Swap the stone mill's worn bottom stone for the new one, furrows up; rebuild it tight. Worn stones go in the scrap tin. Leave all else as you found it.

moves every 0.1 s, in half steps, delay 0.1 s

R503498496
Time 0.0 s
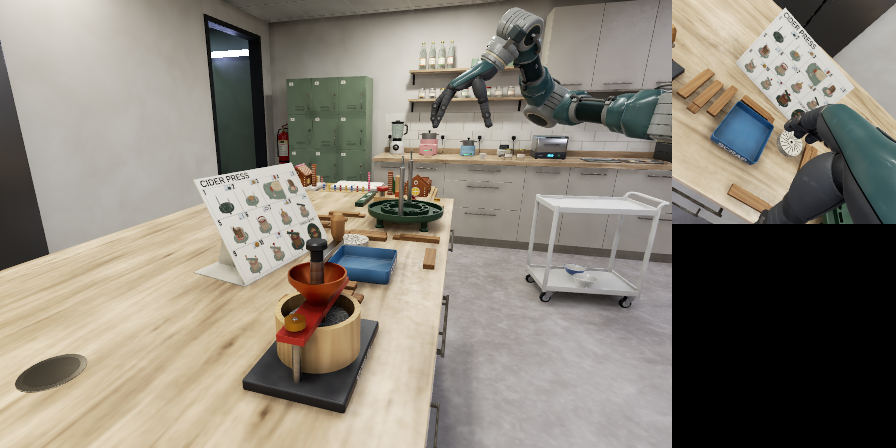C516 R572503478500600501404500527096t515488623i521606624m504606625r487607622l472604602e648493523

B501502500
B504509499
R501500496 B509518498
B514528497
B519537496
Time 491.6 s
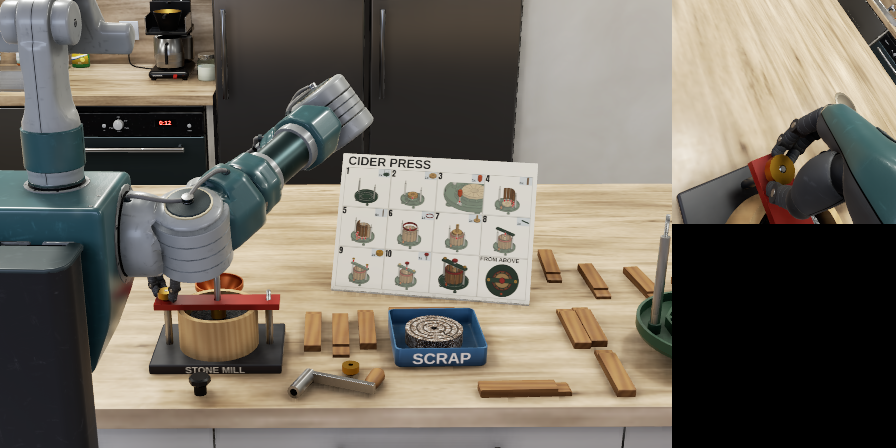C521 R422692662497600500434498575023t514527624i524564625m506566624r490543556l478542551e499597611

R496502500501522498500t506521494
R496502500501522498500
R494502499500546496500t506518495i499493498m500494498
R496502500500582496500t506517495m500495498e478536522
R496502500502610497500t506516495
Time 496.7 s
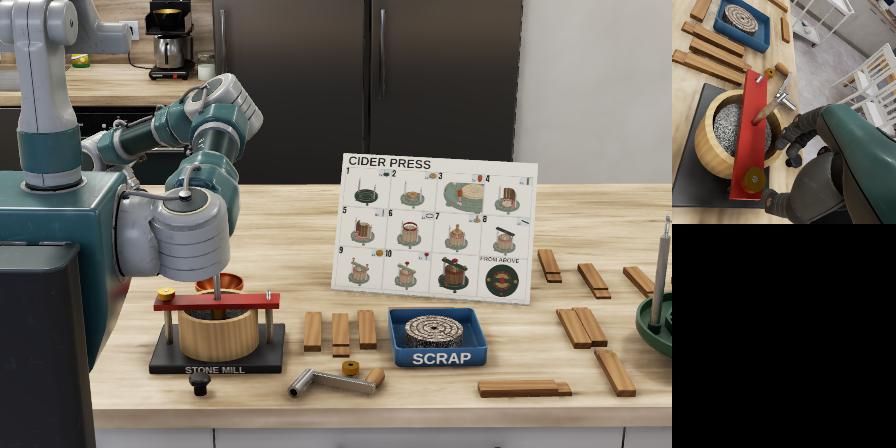C521 R422674662502600500595498468043t515518624i523576626m506576625r490540566l479539560e458598624

R579450480499474502500e585450471
R601476474499472502500e602464465
R608492471499470502500e608476459
R611502470500468500500e609484453
R608508471500466500500e605492448
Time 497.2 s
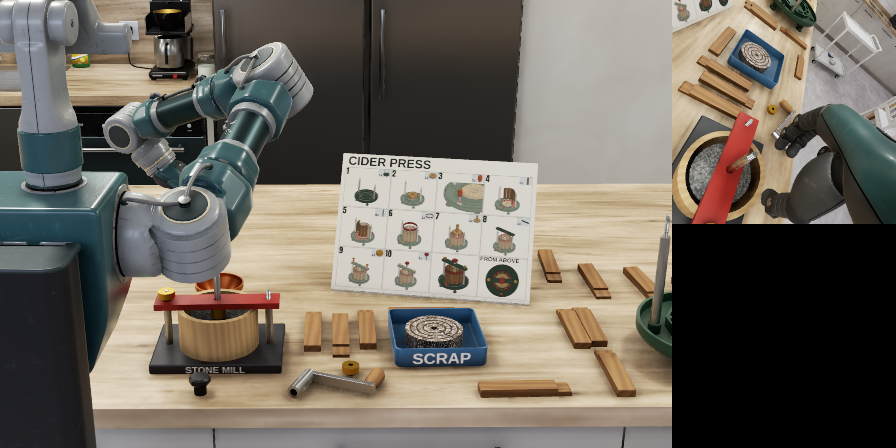C521 R442662658501600500600500491043t515518624i523576626m506576625r490540566l479539560e480585616

R605520472498466499500e603502445
R602532473498466499500e599514443
R595548473500466500500e602538442
R589558476499466502500e600560441
R581572478499468502500e596584441
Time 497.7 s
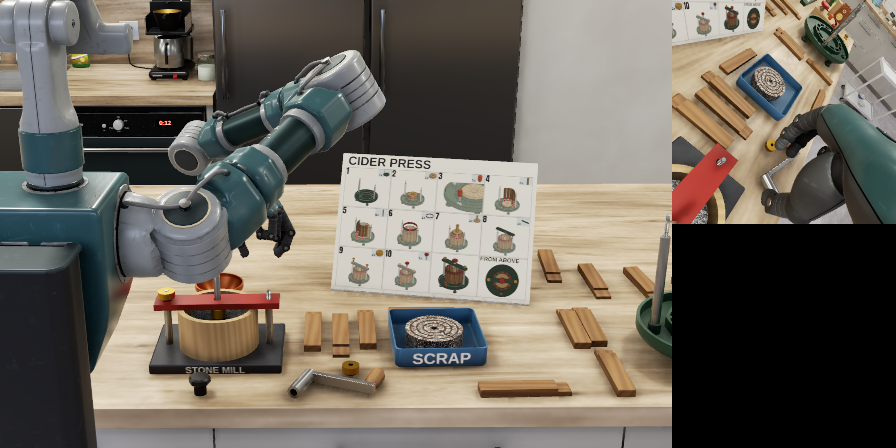C521 R472670651500600500597500524043t515518624i523576626m506576625r490540566l479539560e511591599

R574580481500468500500e589598437
R570586481502468501500e576600431
R567586482502470501500e566590425
R567588482502472501500e549574429
R567588482502474501500e542562430
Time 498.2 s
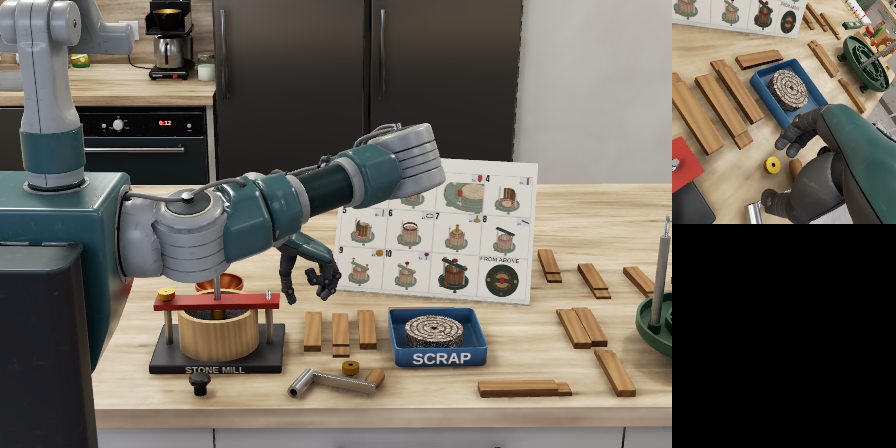C521 R490689647500600500588500548043t515518624i523576626m506576625r490540566l479539560e527610585

R564584482502476501500
R559578484502480501500
R546560490501486498500
R530540492501492498500e508524475
R512518495
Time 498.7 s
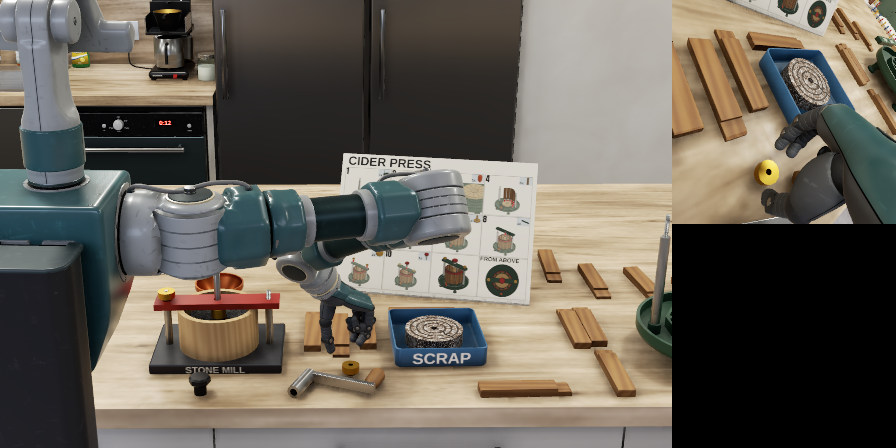C521 R506709643500600500577500564043t515518624i523576626m506576625r490540566l479539560e534620572

hold
hold
R498498499
R498500499
R499510502
R499520502
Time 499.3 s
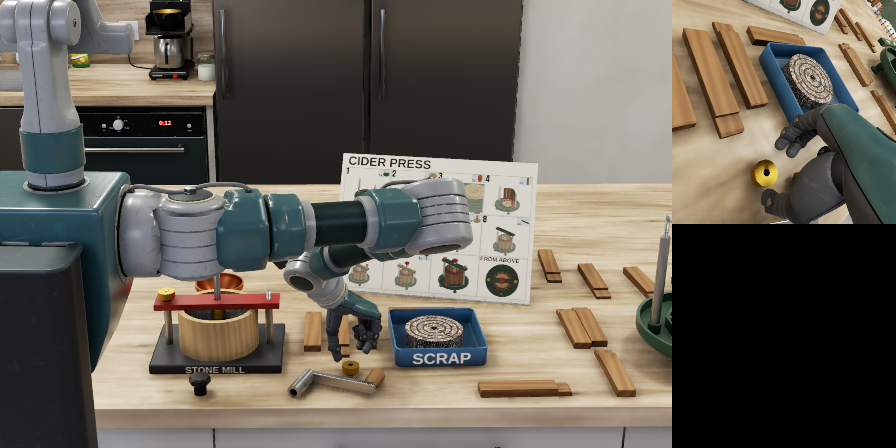C521 R508712643500600500576500565043t515518624i523576626m506576625r490540566l479539560e535623570

R497526501
R498528499
R498524499
R498518499
R497508498
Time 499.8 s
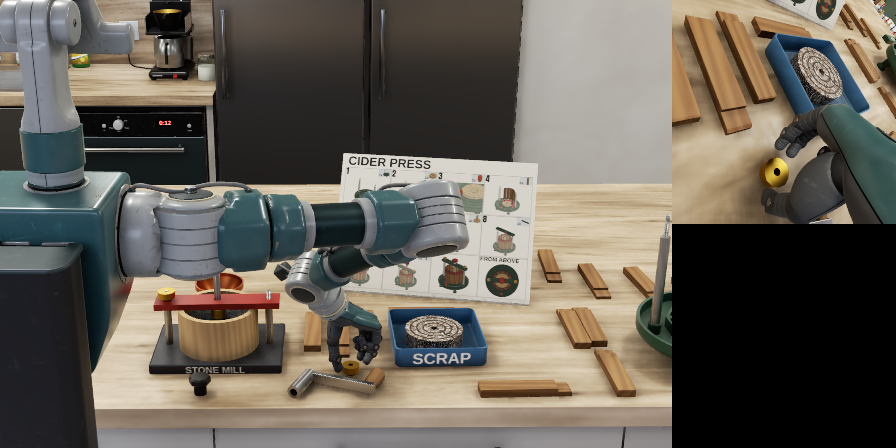C521 R508718643500600500576500565043t515518624i523576626m506576625r490540566l479539560e533625573

hold
hold
hold
Rt500505500i500493500m500494500
Rt500511500i500488500m500489500
Rt500506499i500496499m500497499
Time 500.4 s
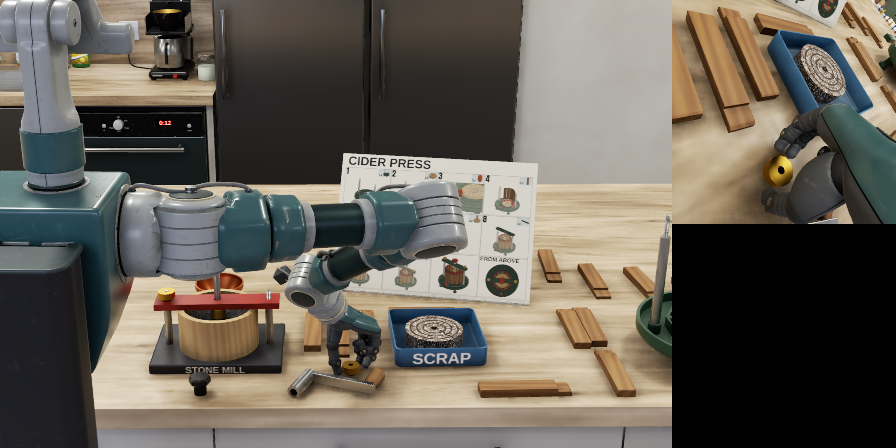C521 R508719643500600500576500565037t515520624i523573626m506573625r490540566l479539560e533625573

Rt502521495i499490497m500491497r500500498l500500498
Rt500498500i500497500m500496500r499500500l501500500
Rt501511497i499491498m500493498r500500499l500500499
Rt502524491i498485496m500486495r500500497l500501498
Rt504539483i498481493m500483492l501500497
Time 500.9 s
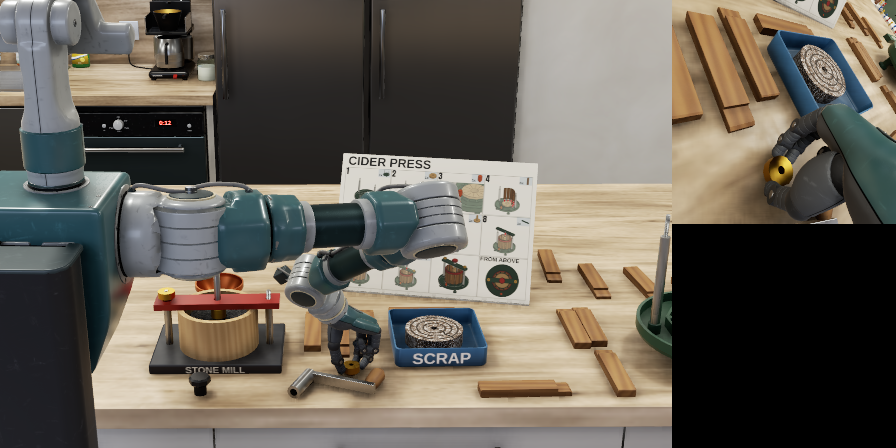C521 R508719643500600500576500565023t516527624i523565625m506566625r490540565l479539559e533625573

Rr500500497l501501497
Rt504538483i498480493m499481492r500500497l501501498
Rt503536484i497482493m498482492l500500498
Rt503531488i497485495m499484494r500500497l500500498
Rt502525491i497489496m500487495l500500498
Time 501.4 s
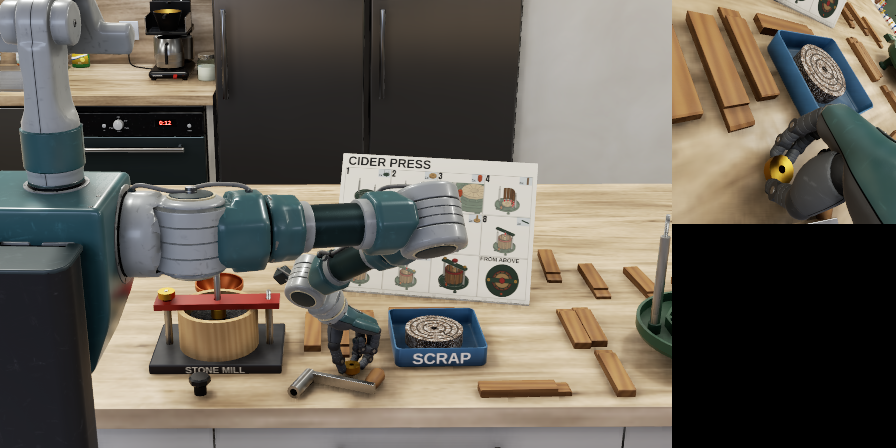C521 R508719643500600500576500565021t516529624i525563625m505566625r490540560l479540554e533625573

R497490498500496500500t501518495i498492498m500491497r500501497l500501498
R493474500500490500500t501515495i498493498m499492497l500501498
R488458505500476500500t501513497i498494499m500493498
R479452508502456501500t501511497i499495499m500494498r500501499l500501499
R475452511501440503500t501514496i499494498m500493497
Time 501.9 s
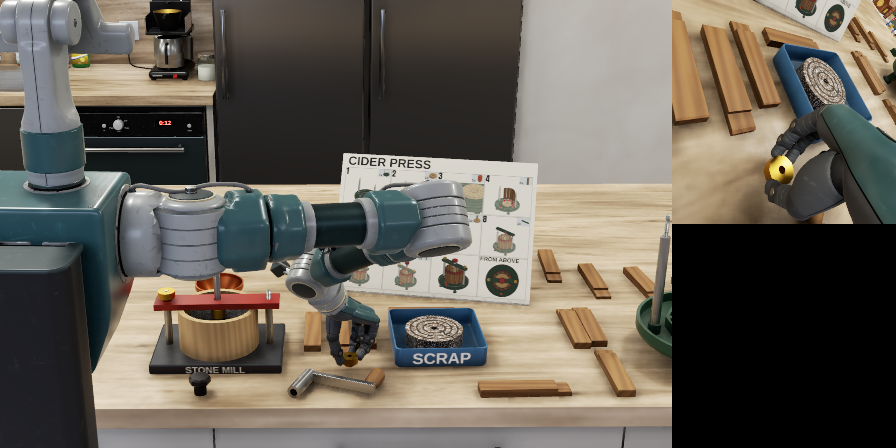C521 R507714644501600500568500573023t516528624i524564625m506566625r490541557l478541552e534624570

R473456510501434503500t501515496i499493498r499501499
R476458509502434501500t501517495i498492497m500492497r499501499
R477462507500434500500t502522493i498490497m500489496e510486464
R479464508500434500500t502524492i498489496m500488496r500501499e508486470
R479466508502434501500t502525491i498487496m500487495
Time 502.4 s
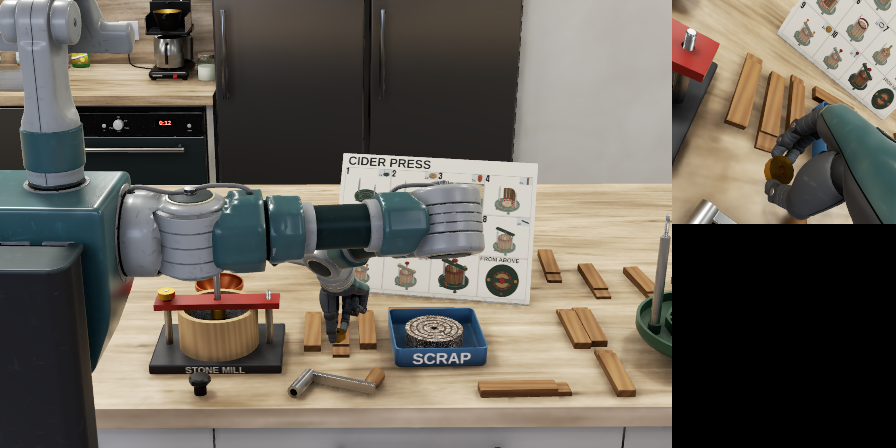C521 R501704647500600500518500598022t516528624i524564625m506566625r490542556l478542551e538620559

R480468507501434503500
R480468507499434502500i498488496
R480470507500434500500t502522493m500488496
R477470507502434501500t501521494i498489497m500489496
R474472508502434501500t501519494i499490497m500490496
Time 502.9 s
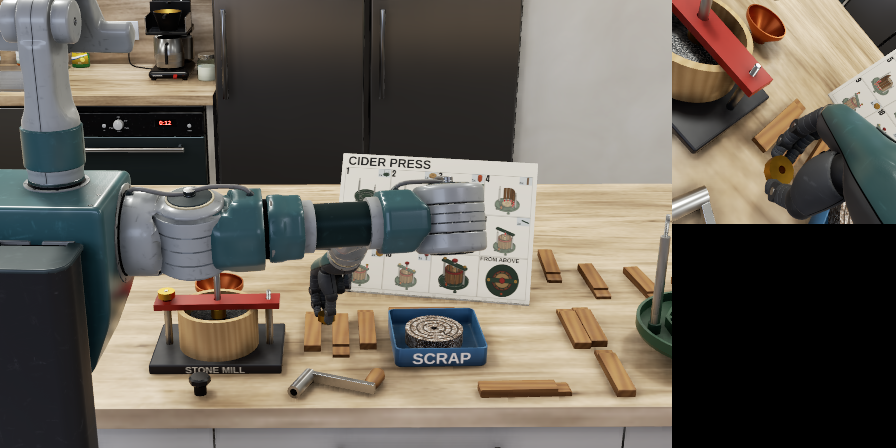C521 R496695650500600500457500590022t516528624i524564625m506566625r490543556l478542551e538618557

R473472510502434501500t501517495i499492498m500491497
R472474509502432501500t501514496i499493498m500492497
R472474509501432503500t500512497m500493498
R472476509501434503500i498494498
R471478510502434501500
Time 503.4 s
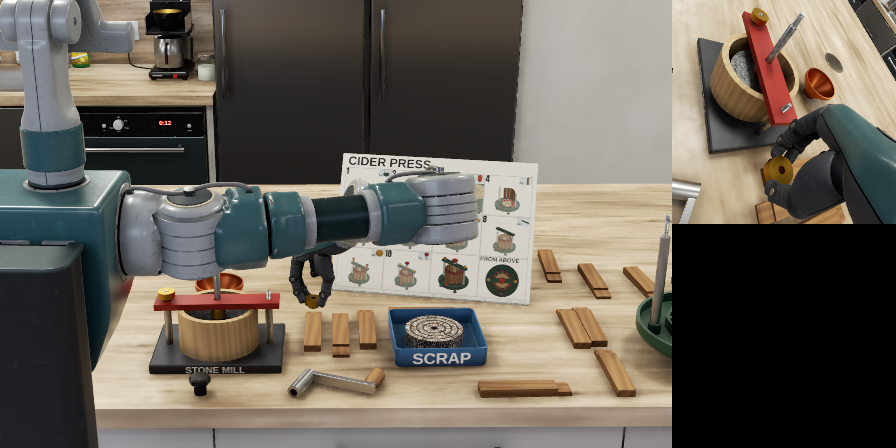C521 R491690652500600500418500557022t515527624i524564625m507566625r490543556l478542551e536617565

R471480510500434500500t501513497
R470482512500434500500
R468484514500434500500t501515496
R466486515502434501500
R465488516502436501500
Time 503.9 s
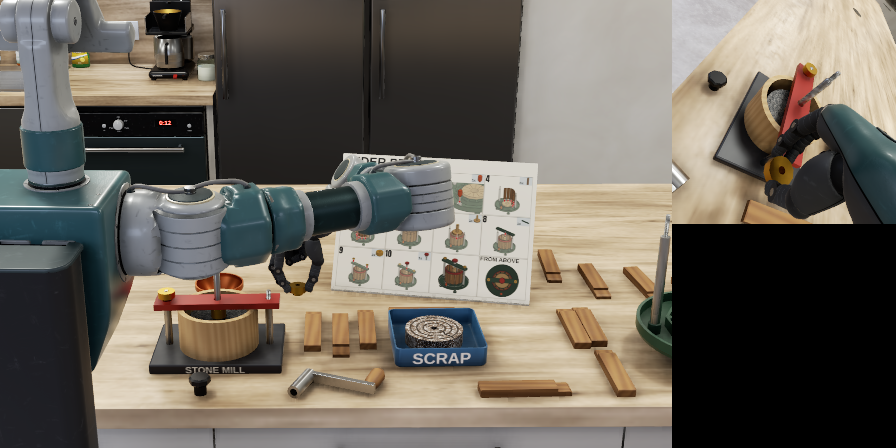C521 R483686656500600500400500503023t515527624i523564625m506566625r490543556l478542551e530618581

R465490516500436500500
R461492519500436500500
R457494518500434500500t502515496m499492497
R457496518500440500500
R460498516500450500500
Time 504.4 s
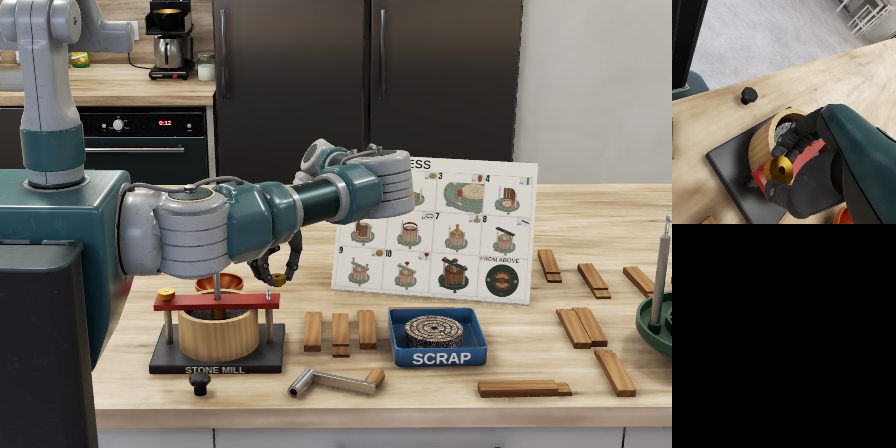C521 R473684661499600500414499448022t516527624i523564625m506566625r490543556l478542551e517620599

R472498511500466500500e453482544
R485498505t501516495i499493498e472480523
Re488490509
Ri499492498m500492497
Rt500517495m500491496
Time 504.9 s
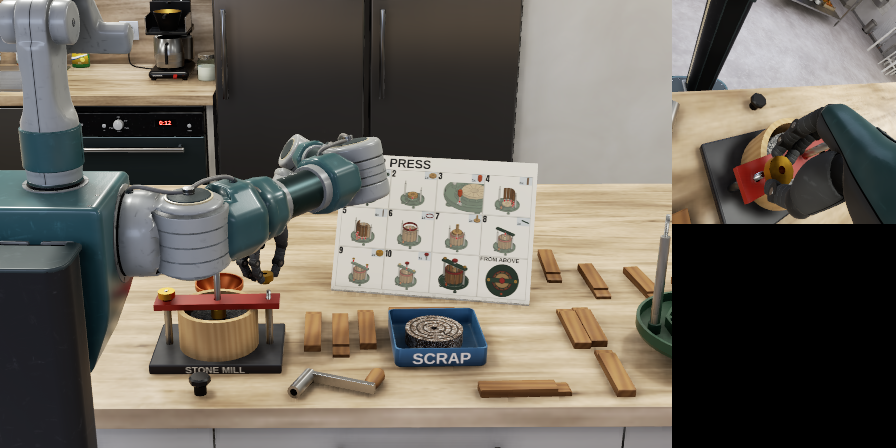C521 R469684664499600499426499432022t516528624i523564625m505566625r490543556l478542551e508618608

Ri499491498
hold
R500502496503500499500
R504506493506500501500t500516496i499492498
R506508494
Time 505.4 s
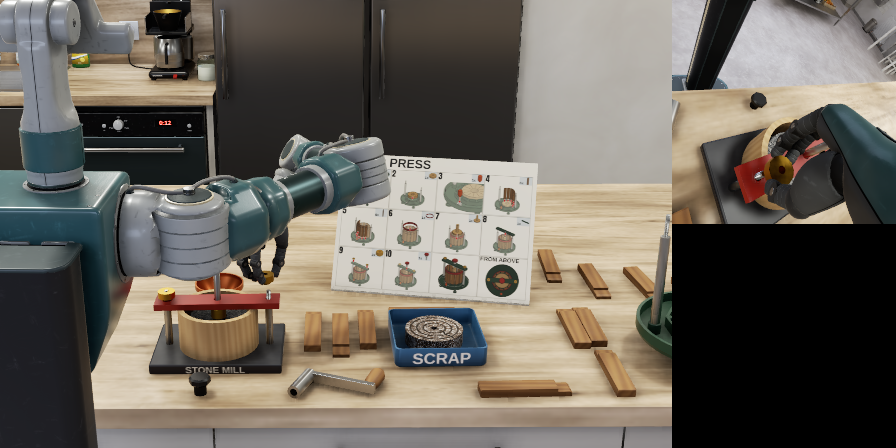C521 R469684664499600501426500432022t516528624i524564626m505566625r490543556l478542551e508618608

R505508496503500502500t500515496i499493498m501492497
Rt501514496i499494498
Rt500512497i499495498m500493498
Rt500511497m500494498
Ri499496499
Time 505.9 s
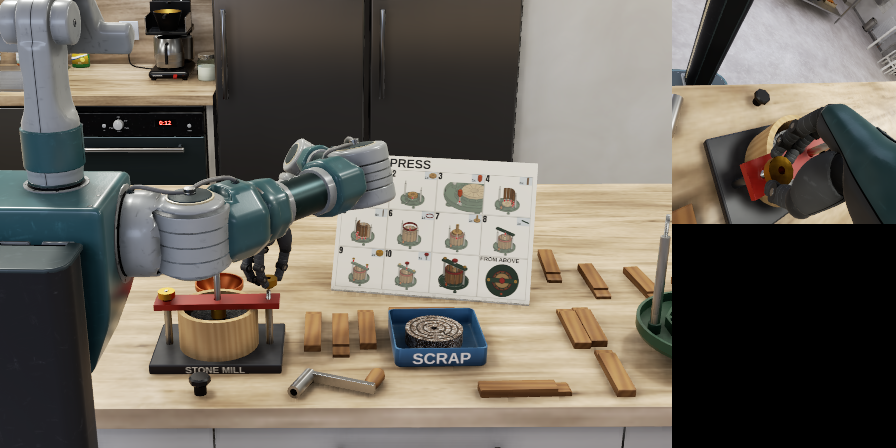C521 R470686663498600503426500432022t515527624i524563625m506566625r490543556l478542551e510619606

R498498496t501512497
Rt501514496i498494498m500493497
Rt501515496
R498498496
Rt501517495i499493498m499491497
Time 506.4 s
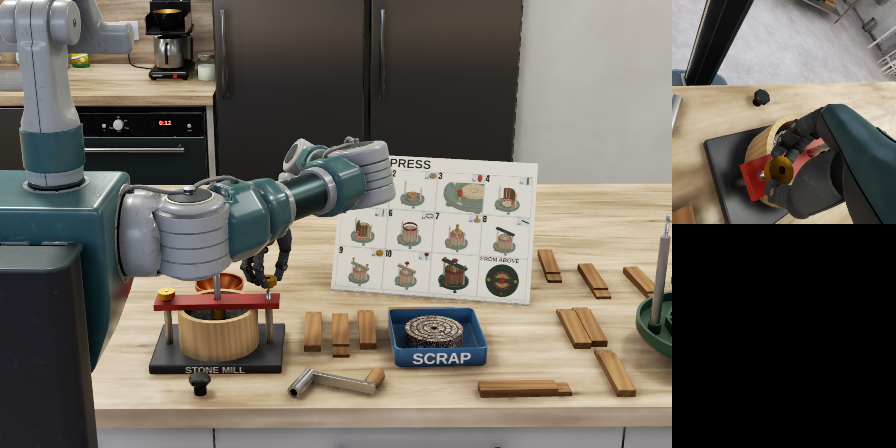C521 R470686663498600503426500432022t515527624i523564625m507566625r490543556l478542551e510619606

Rt502519495i499492498
Rt502519494i499491498m500490497
Rm500490496
R498502496t501517495m500490496
R496510495501500498500t500515496i498492498m500491497
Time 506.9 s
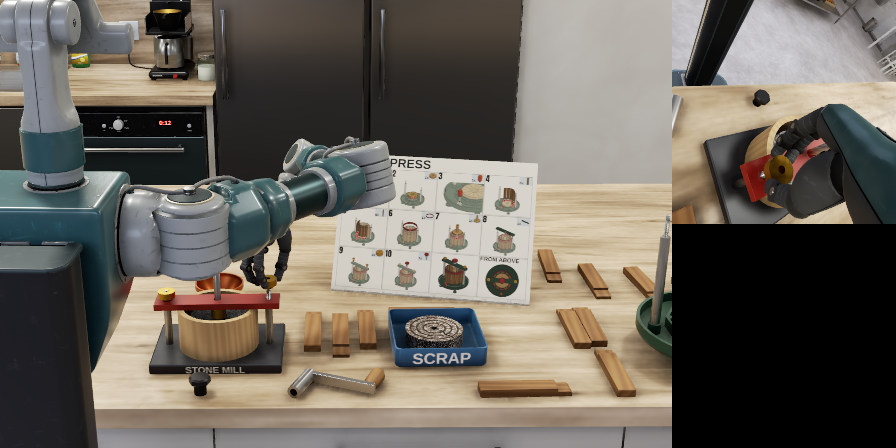C521 R470686663498600503426500432022t516528624i524564626m506566625r490543556l478542551e510619606

R496516495499500497500t500513496i498493498m500492497
R495518497t500512497i499494498
R497516498t500511497m500493497
R498514499t500511497i499495498
R498508499t500512497
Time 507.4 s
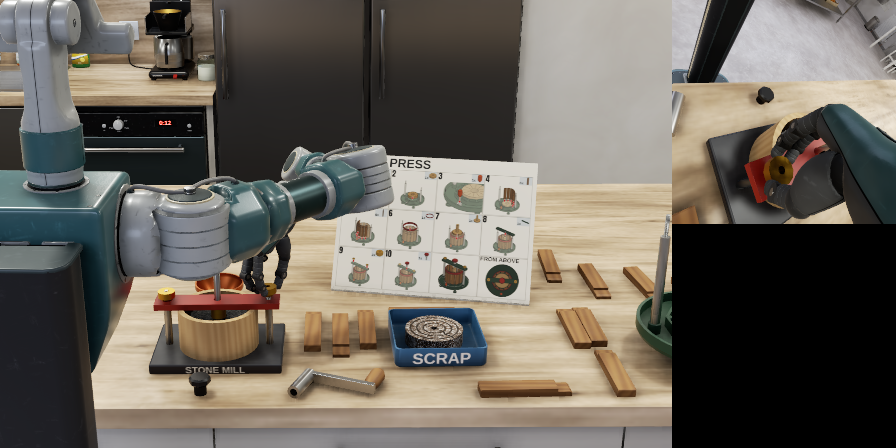C521 R470690663499600502426501432023t516527624i524564625m506566625r490543556l478542551e509621607

Rt501514496i499494498
R497500498t501518495i499492498m500491497
Rt501521493i498490497m500489496
hold
R497500498502476501500e481496517
R498500499502432501500
R498500499500398500500t501520494
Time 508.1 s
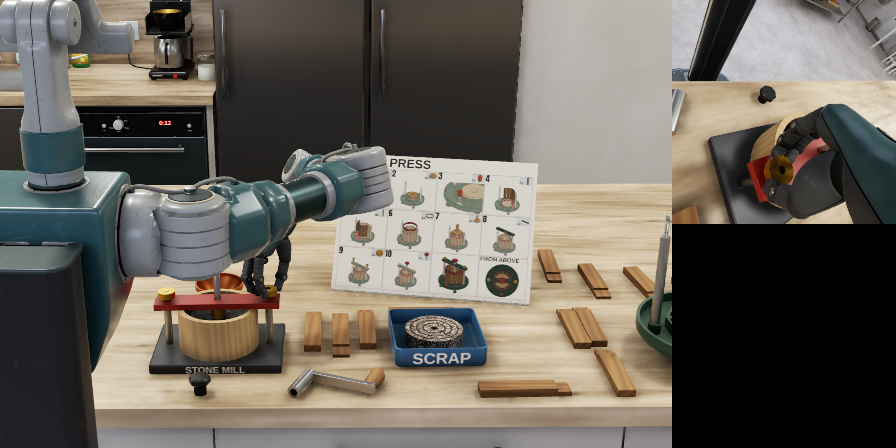C521 R470691663499600503430501429022t516528624i523564625m507566625r490543556l478542551e508621608

R498500499500386500500e434498545
R501500498500384500500t492520494i499488497
R504500498500382500500t486518494i499486496m500493497e461482523
R508500498501406498500t479515495i500487497m501495498
R508498498499448497500t484511497m502496498
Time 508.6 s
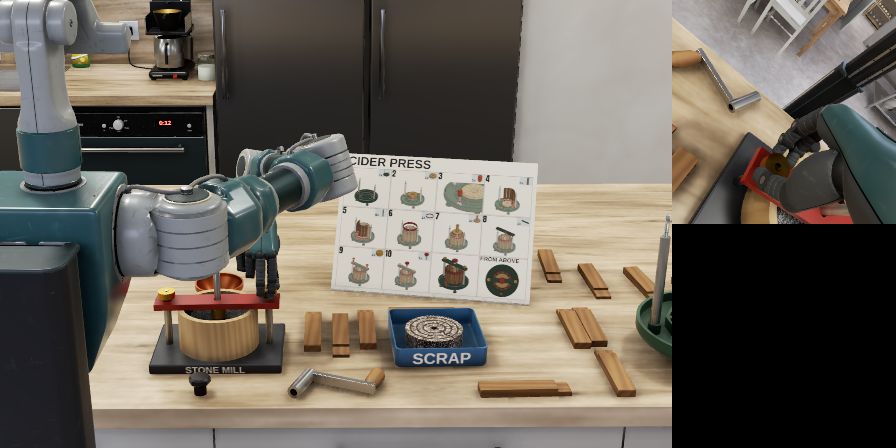C521 R468691663496600501517502401016t534533622i523567626m504561624r490543556l478542551e495619617

Rt491511497i499487497m502498500
Rt492510498i499488497m502500500
Rt491507499i499489498m502502501
R513500501502524497500t490505500i499491498m502504501r500500501
R513500501502570497500t489503500r500500502l501499501e510508494
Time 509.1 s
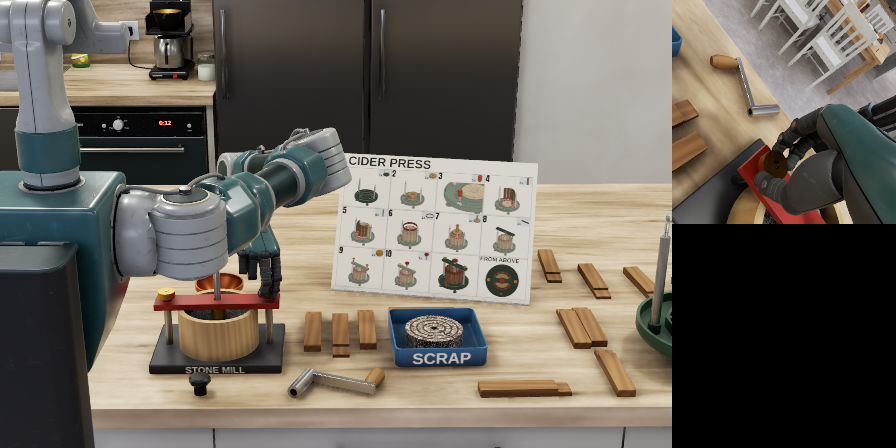C521 R468691663496600499538501408019t529529624i524568626m505559624r490543556l478542551e493618617

R513500498502608497500t489503500i499492498m501504501r500499503l501499502e527512486
R511500497501624498500t492503499i499493498r500499503l501499503e549518473
R506500494501626498500t496503499m501500500r500499503l500499503e564514459
R501500494499628497500i499495499r500499503l500499503e576508447
R498500496499628497500t503506499m501495499
